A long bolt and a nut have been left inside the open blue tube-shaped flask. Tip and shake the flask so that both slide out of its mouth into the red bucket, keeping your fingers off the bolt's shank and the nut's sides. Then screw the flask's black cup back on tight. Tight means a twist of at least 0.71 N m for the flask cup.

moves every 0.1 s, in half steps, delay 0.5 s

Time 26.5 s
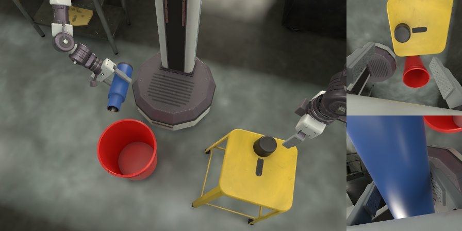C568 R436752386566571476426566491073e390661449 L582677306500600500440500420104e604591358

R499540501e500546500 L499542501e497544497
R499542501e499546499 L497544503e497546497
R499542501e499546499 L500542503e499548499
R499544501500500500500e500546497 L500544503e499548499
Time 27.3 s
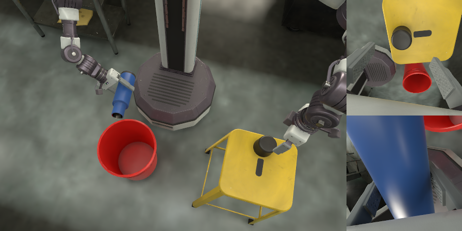C568 R437770386566571476426566491073e390679448 L582695306500600500440500420104e604609358

R499522501e494534506 L500524503e500536500
Re497518503
R499500501
hold
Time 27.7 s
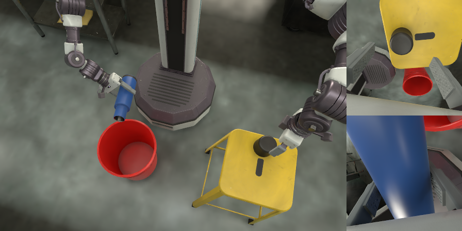C568 R437779386566571476426566491073e390688449 L582704306500600500440500420104e604618358

hold
hold
hold
R508494497503504494500
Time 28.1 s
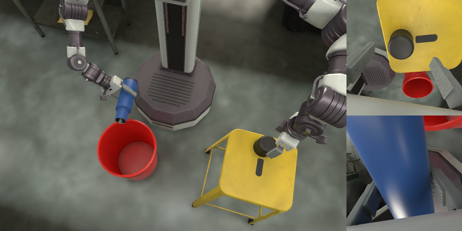C568 R436784386566571476426566491073e389693450 L583708306500600500440500420104e604623358

R521492493506510486500
R541486484514522472500
R558482479520530460500
R572476470524540450500
R576472463527544445500
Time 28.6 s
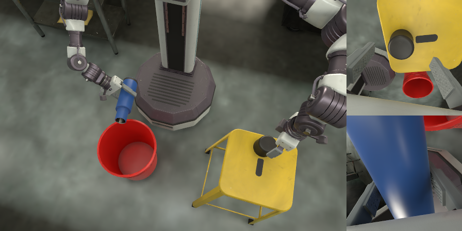C568 R437784386566571476426566491073e390693449 L582708306500600500440500420104e604623358

R568466455528546441500
R555462445528546441500
R537458438528546441500
R524456431528546441500 L497498503
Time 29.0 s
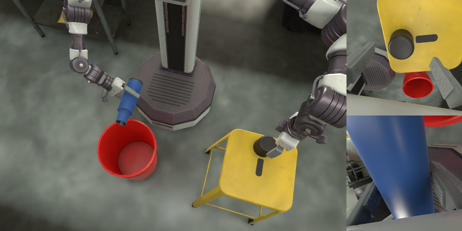C568 R445781383575559472441580509073e396696446 L582708306500600500440500420104e604623358

R505456429528544443500
R491460426527542445500
R476464422527544445500
R462466417528546443500
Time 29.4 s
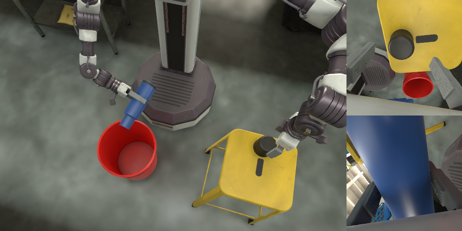C568 R458775373582535456483590539073e406700439 L583708306500600500440500420104e604623358

R449470415530546442500
R438476418528546441500
R422482422528548441500
R416488428530546442500
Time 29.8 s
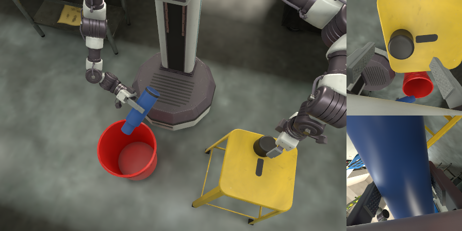C568 R459767359576515436531578554073e412701429 L582708306500600500440500420104e604623358

R412490435528544446500e504496482
R421494444524538453500e508504503
R439498462518528465500e513510516
R460498477513520473500
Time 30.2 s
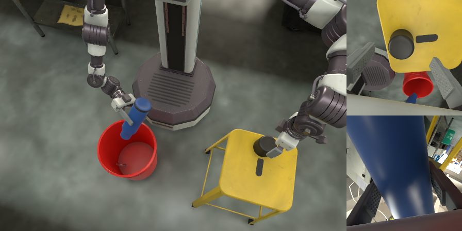C568 R448762343556503417573546551073e414699420 L582708306500600500440500420104e604623358

R487500493511512466500
R504500501511506463500e513504504
R494500500497498511500
R476498496483496559500
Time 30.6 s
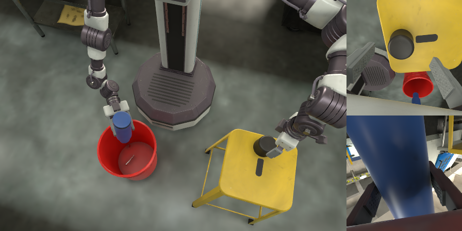C568 R433761330532504405594508532073e415699418 L582708306500600500440500420104e604623358

R489496500493498524500
R518496507513502456500
R518496507511502458500
R499492501496500507500
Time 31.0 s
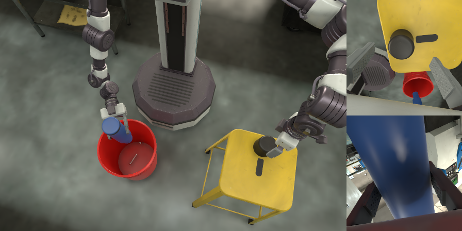C568 R431762328526506404596485525073e417700419 L582708306500600500440500420104e604623358

R484494499490498530500
R492496500
hold
hold
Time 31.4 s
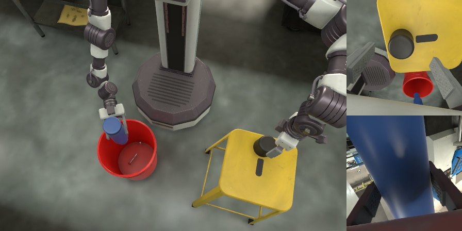C568 R430762328527506404596488526073e418701420 L582708306500600500440500420104e604623358

hold
hold
R503494500496500507500 L499506504
R510488499493498516500 L496518507
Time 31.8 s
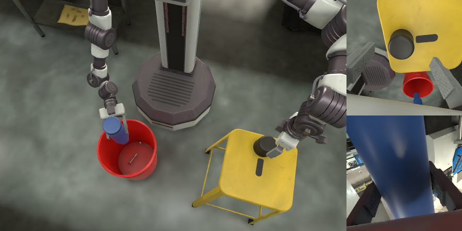C568 R429761328527505404596500527073e418701421 L582708306500600500440500420104e604623358

R521482493486494531500 L493538513e497504497
R530474490480490545500 L489554514
R540466483473488564500 L489560514
R547460481468486575500 L490562513
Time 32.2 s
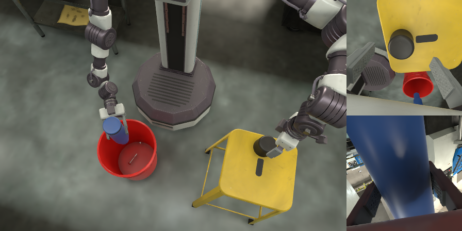C568 R429761328527505404596502527073e418701421 L582709306500600500440500420104e604623358

R554458480465484581500 L496558510
R555456479462484584500 L496558507
R557456480461484585500e513502504 L497550503
R555456479458484585500e508500500 L499540504
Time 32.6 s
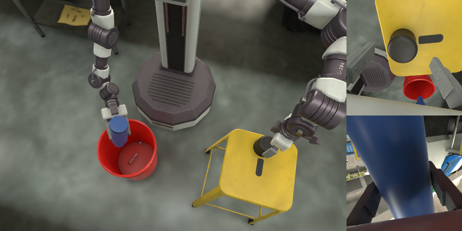C568 R434757325531502405590533530073e422702424 L581718308500600500440500420104e604625358

R555456479456486584500 L500524503
R557456480452486582500 L499514501499500499460
R559454480449484585500 L499504501499500499460
R558456479447484588500 L500500503500500500460
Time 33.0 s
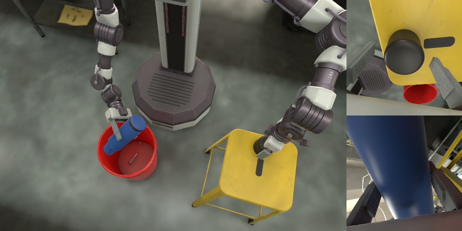C568 R445750321541499409553581523073e426703427 L580730309500600500440500420104e602630357

R559456477445486586500 L499498501499500501460
R558456479444486582500 L499498501499500501460
R555456479444486577500 L500496503500500500460
R554456480441486574500e487490468 L500496503500500500490
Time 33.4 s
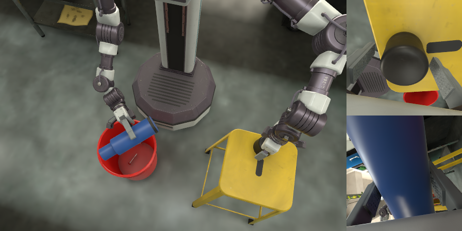C568 R456742317551497414498600496073e425703427 L580734309501600500440500420096e601632356

R554456480439486572500e489488463 L499496501500500500490
R552460481441488571500e474484460 L499498501500500500490
R545464483448488561500e460480461
R537470489456490550500e459478462
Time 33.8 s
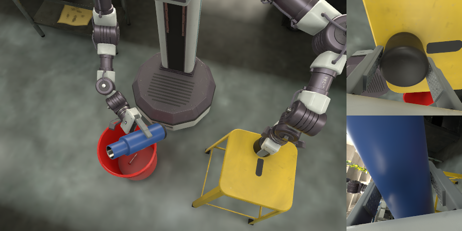C568 R468734312561498421449576459073e422702424 L580734309500600500440500420073e601632356

R524478493469492534500e469482469
R516484496480496523500e479486476
R507492499490498510500e487492484
Re496496493
